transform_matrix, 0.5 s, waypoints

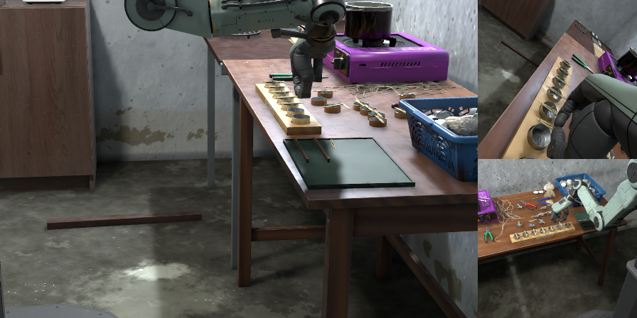R 613 69 57, 1 4 -100, 12 99 4, 0, tips 22 46 129, 25 65 131, 8 53 85, -13 49 76. Camera 128 -1586 480, 19 93 -31, 98 -20 1
matrix: -0.993 0.120 0.005 0.613 0.120 0.992 0.044 0.069 0.000 0.045 -0.999 0.057; gripper: 0.000; thumb: 0.022 0.046 0.129; index: 0.025 0.065 0.131; middle: 0.008 0.053 0.085; ring: -0.013 0.049 0.076

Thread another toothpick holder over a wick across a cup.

matrix: -0.993 0.119 0.006 0.612 0.119 0.992 0.044 0.068 0.000 0.044 -0.999 0.048; thumb: 0.022 0.047 0.128; index: 0.025 0.064 0.130
